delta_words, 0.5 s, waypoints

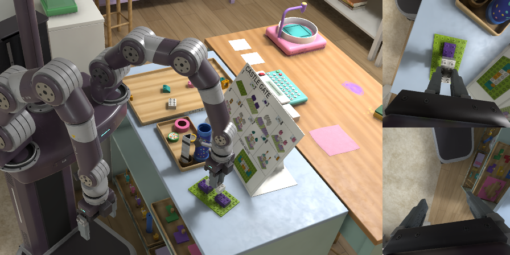R -183 1178 843, 0 100 0, 61 0 79, 94. L 178 1244 1083, 0 100 0, 70 0 71, 25. Base. Camera 1325, 5 68 73, 100 -7 0

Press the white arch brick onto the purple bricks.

R right 0 L down 12 near 1 tipaway 0 close 25 B500500500
